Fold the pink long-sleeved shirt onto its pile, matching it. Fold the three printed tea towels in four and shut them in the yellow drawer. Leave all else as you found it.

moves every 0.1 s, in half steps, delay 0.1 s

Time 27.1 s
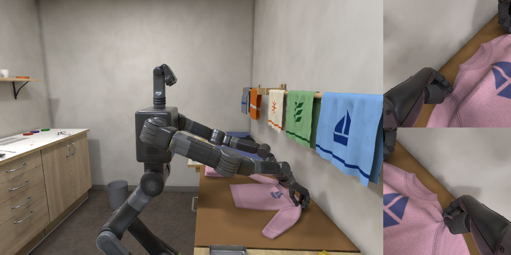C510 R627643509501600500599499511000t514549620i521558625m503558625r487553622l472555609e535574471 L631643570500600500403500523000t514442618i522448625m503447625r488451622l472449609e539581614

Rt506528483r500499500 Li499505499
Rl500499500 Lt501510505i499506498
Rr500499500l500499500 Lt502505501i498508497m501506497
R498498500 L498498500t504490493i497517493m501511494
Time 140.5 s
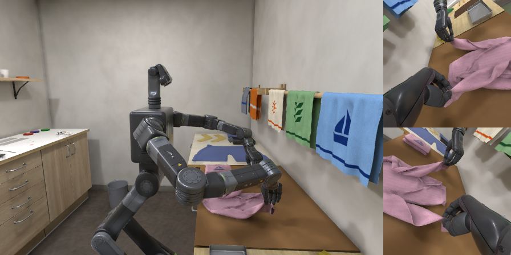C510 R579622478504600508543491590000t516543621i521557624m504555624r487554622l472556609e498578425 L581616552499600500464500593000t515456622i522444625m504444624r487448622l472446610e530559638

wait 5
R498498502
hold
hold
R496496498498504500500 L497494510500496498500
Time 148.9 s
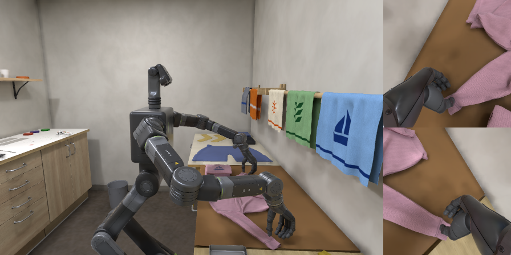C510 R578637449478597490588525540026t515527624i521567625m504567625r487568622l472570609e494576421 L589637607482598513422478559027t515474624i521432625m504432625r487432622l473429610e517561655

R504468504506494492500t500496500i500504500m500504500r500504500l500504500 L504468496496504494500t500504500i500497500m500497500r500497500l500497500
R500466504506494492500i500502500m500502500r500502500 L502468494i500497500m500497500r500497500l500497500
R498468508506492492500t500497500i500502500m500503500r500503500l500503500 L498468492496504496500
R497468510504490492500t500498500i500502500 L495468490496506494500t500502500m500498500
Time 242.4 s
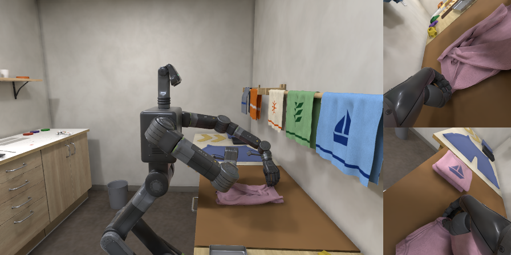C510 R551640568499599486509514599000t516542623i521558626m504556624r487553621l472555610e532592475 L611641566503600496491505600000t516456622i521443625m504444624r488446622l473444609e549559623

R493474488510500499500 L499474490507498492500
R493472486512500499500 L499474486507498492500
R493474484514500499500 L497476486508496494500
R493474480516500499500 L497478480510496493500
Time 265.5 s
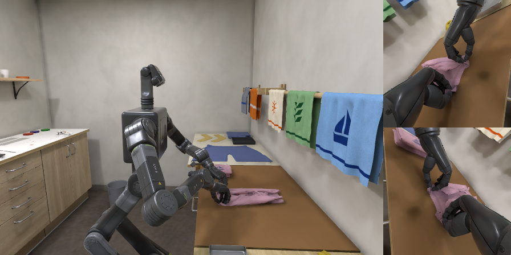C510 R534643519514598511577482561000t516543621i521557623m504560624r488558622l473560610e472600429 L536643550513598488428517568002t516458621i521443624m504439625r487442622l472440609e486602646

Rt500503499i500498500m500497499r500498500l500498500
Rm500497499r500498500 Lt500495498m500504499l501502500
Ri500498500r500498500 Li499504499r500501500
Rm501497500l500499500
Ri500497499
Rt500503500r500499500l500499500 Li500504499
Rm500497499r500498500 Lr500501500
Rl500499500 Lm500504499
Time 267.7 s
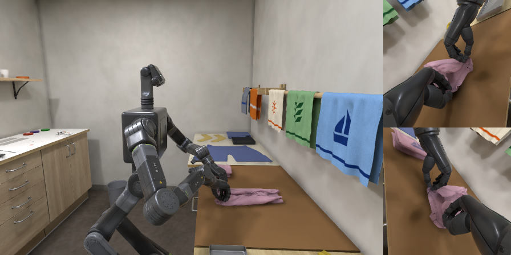C510 R535637519514598511577482561000t515545621i521555624m504554624r487552622l472554610e473598429 L537637550512599488428517568000t516458622i521444624m504443624r487446622l473444609e487601647

R518444501 L518442503
R524444501t500494503i500500501m500499501r500496500l500496500 L524444503
R528446500t500495503i500498501m500497501r500497500 L528446502
R532448500t500497503i500497501r500500499l501500500 L532448500
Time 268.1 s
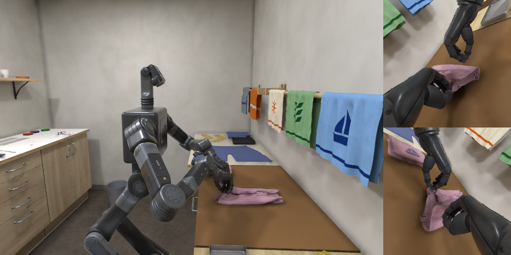C510 R539627519514598511577483561000t515543622i521555625m504553625r487550622l472552610e479594428 L541627550512599488428517568000t516458622i521444624m504443624r487446622l473444609e492597647

R536450500t500501501i500495500r500502500 L536450502
R538452502t500501500i500498499 L538452502500498500500
R528466500t501507497i500494498m500498499 L530466502m500502500
Rt501513495i500492497m500496498
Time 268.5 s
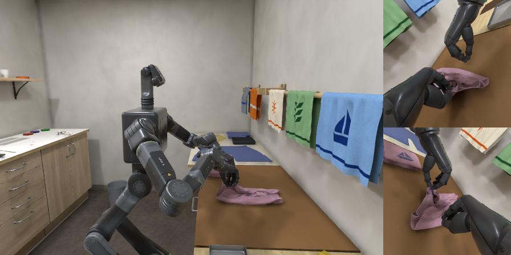C510 R545618520514598511577483561000t515541624i521552626m504551625r487551622l473553610e486591430 L547618551512599488428517567000t516458622i521444624m504443624r487446622l473444609e498593646

Rt501506498i500496498m500498499 L502494500t500493498
R498498500t500503500i499497499m500499500 Lm501502499l500501500
Ri499497499 L498498500m501503499r500501500
hold
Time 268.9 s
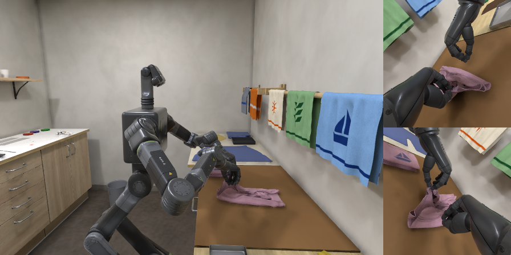C510 R546617519513598511577483561000t515542624i521552626m504550625r487551622l473553610e487590430 L549617551512599488428517567000t516458622i521444624m504443625r487446622l473445609e500592645

hold
Li499506499
hold
Lt500492497
Li500506498m500503499r500501500l500501500
hold
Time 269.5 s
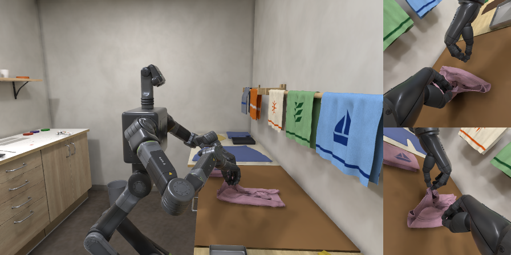C510 R546617519514598511577483561000t515542624i521552626m504550625r487551622l473553610e487590430 L549617551512599488428517567000t516459622i521445625m504444625r487448622l473446609e500592645

hold
Ll500501500
hold
R498498498 L496500500m500503499
R494498492t501501499i500499499m500502500r500502500l499502500 L492504498
R487498485t501497500i500502500m500504500r500504500l499504500 L486512499
R483500479t500494500i500507500m500507500r500507500l499507500 L480520497t501491497i499506498r500501500
R480502475t500496500i500503500m500505500r500504500l500504500 L474526498
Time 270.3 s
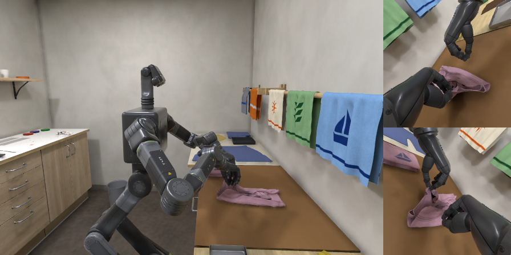C510 R546617518514598511577483561000t515541624i521553626m504552625r487553622l472555610e486589429 L548618551512599488428517567000t516459623i521445625m504444625r487448622l473447609e499593645

R478502475t500494500i500506500m500506500r500506500l500506500 L472530498
R478504475i500503500r500503500l501503500 L474532498t501490497m500504499
R479504477t500494500i500505500m500506500r500505500l500506500 L476534497i500507498
R479506481t500497500m500503500l500503500 L476534497m500504498l500501500
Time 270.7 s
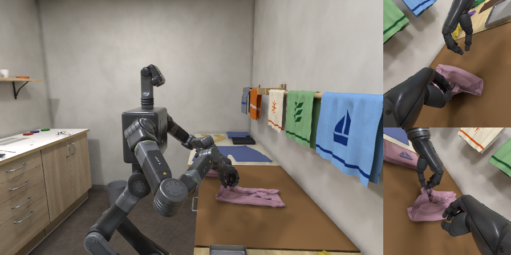C510 R541618513514598511577482561010t515534624i521559626m504559625r487560622l472562610e480587423 L542625550512599488428517567000t516458623i521444625m504445625r487449622l473447609e494597646

R479508483t500495500i500505500m500505500r500505500l500505500 L478534497t501490496i500508497r500501500
R479508487 L478536497t501489496m500504498
R479510489t500494500i500506500m500506500r500506500l500506500 L482536497l500501500
R482514493t500497500i500503500m500503500r500503500l500503500 L482536497500502500500
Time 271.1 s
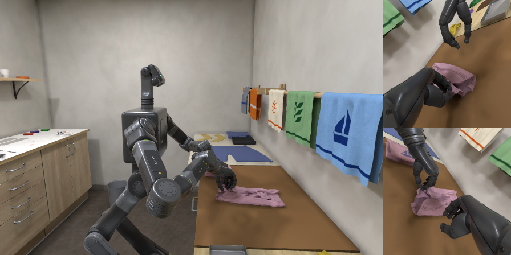C510 R538619510514598511577482561019t515530624i521564626m504564625r487565622l472567610e476586421 L539631550512599488428517567000t516458623i521444625m504445625r487450622l473448609e491599646

R482518495t500493500i500506500m500506500r500506500l500506500 L484536499
R484522497t500497500i500503500m500503500r500503500l500503500 L486534499
R486518497t500494500i500506500m500506500r500506500l500506499 L488528499
R490514499 L492518498
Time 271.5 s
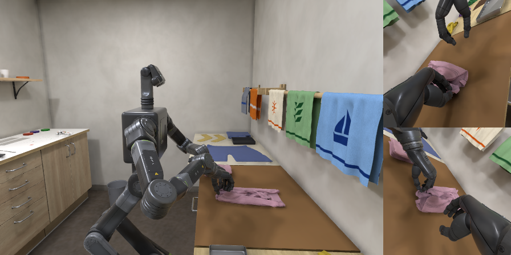C510 R534622509514598511577482561031t515524624i521570626m504570625r487571622l472573610e472586419 L536638549512599488428517568000t516458623i521444625m503445625r487450622l472449609e487602646

R496506500l500503500 L496510500
hold
hold
hold
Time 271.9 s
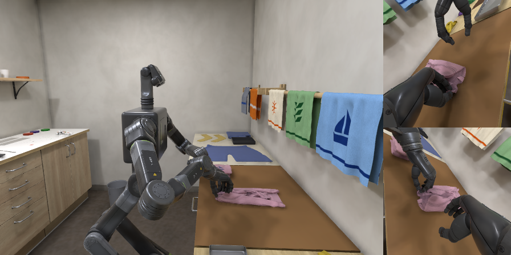C510 R533625509514598511577483561039t515520624i521574626m504574625r487575622l472577609e471587419 L535640549512599488428517568000t516458623i521444625m503445625r487450622l472449609e486603646

R501500510 L500498502
R501500520502500498500t500498500i500501500m500501500r500501500l500501500 L500498504
R502502530 L500498506498500498500
R502506536502500496500t501498500i500502500m500502500r500502500l500502500 L500500508
R502510540502500496500 L498500508
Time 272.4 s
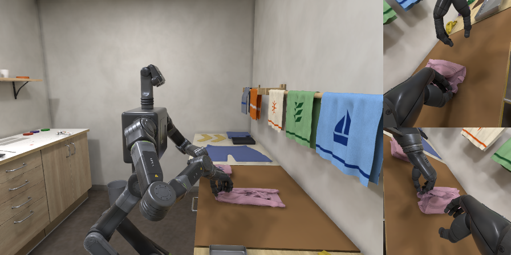C510 R534625512514598512577481561041t514519624i521575626m504575625r487575622l472577609e472589421 L535640549513598488428517568000t516458623i521444625m503445625r487450622l472449609e485602646

R501512542504500496500t500498500i500502500m500502500r500502500l500502500 L498500508
R502514540504500496500t500498500 L498500508
R502516536504500496500t500498500i500502500m500502500r500502500l500502500 L500500508500500498500
R502520532504500496500 L498500508
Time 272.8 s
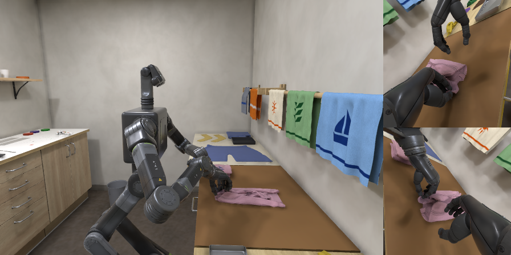C510 R534628520517598514576478561045t515517624i521577626m504577625r487577622l472579610e475597428 L534640551513598487429518567000t516458623i521444625m503445625r487450622l472449609e484602648

R502520528504500496500t500498500i500502500r500502500l500502500 L498500508
R501522524502500496500m500501500 L498500508498500500500
R501524518502500496500 L500498508
R503528516 L500500508498500498500
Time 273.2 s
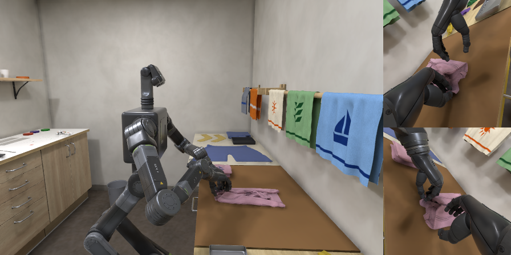C510 R534631525519597516576475560048t515515624i521579626m504578625r487579622l472581610e474600431 L534641552514598487429519567000t516458623i521444625m503445625r487450622l472449609e483601649

R503532514 L500500508
R505534512 L498500506
R503534510 L498500506
R502530506e496508506 L498500506
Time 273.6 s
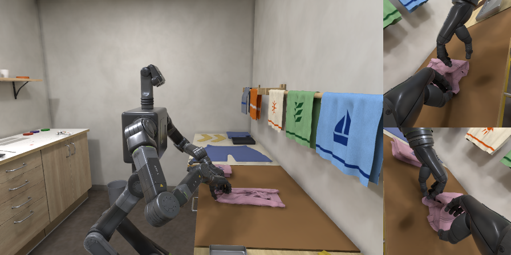C510 R535637528520597516575474560049t515515624i521579626m504579625r487579622l472581610e473604434 L534641554515598486429521567000t516458623i521444625m503445625r487450622l472449609e482600651

R502522504e498504504
R502512500e500502502
Re498502502
hold
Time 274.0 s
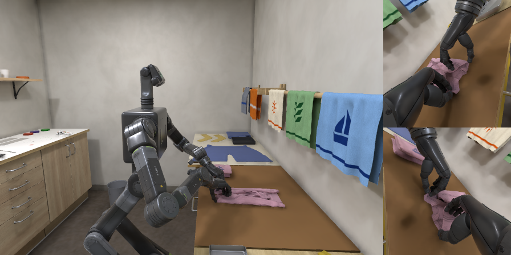C510 R535641529521597516575474560049t515515624i521579626m504579625r487579622l472581610e473605435 L534641554515598486429521567000t516458623i521444625m503445625r487450622l472449609e482600651

R502508500
hold
Rt500500501
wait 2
L504500500
hold
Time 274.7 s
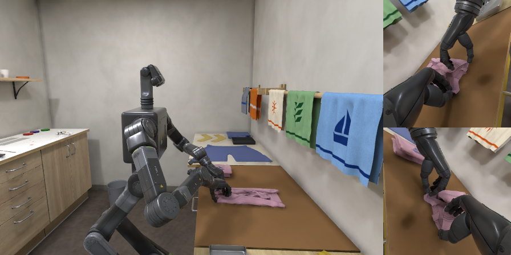C510 R535641529520597516575474561049t515515624i521579626m504579625r487579622l472581610e473605435 L534641555515598486429521567000t516458623i521444625m503445625r487450622l472449609e482600651

hold
Rt501499500
hold
R500508498504502498500t501500500i500499500m500499500r500499500l501499500
R498506496506502492500
R496506496509500487500t500503500i500498500r500496500l500496500
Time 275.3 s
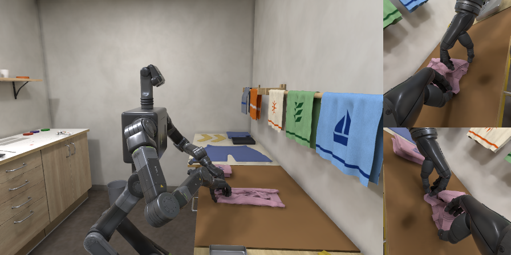C510 R535641529520597516575474560049t515515624i521579626m504579625r487579622l472581610e473605435 L534641554515598486429521567000t516458623i521444625m503445625r487450622l472449609e482600651

R496506496511500485500t501508500i500496500m500498500r500494500l500494500 L500498500
R498506496509500489500t501514498i500493499m500497499
Rt502520496i500489498m500494499r500496500l500496500
R504504500t501517496i500489498m500493499r500496500l500496500 L502500500
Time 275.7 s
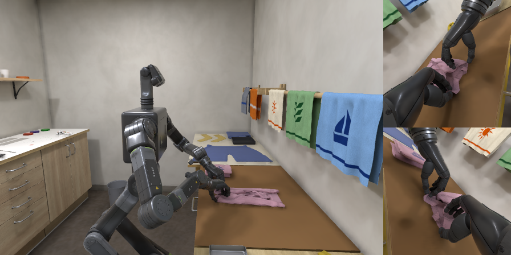C510 R534641528527594522573465558038t515522624i521574625m504577625r487574622l472576610e467606434 L534641554515598486429521567000t516458623i521444625m503445625r487450622l472449609e482600651

R504500502500500500500m500494500r500495500l500495500
Rt500507499i499494499m500494500r500494500l500494500
R502500502t500501501i500498500r500495500l500495500
Rt500502500i500497500m500496500r500495500l500496500
